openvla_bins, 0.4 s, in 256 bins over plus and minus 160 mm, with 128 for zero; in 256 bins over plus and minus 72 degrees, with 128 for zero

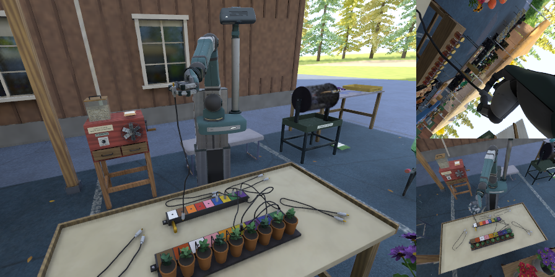R -118 -156 663, -73 35 -59, 68 35 -64, 1, tips 17 35 106, 20 58 108, 6 45 62. Base. Camera 712, -5 -93 -37

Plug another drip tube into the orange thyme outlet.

128 118 124 128 128 128 0 128 129 127 128 126 127 128 128 128 128 128 128
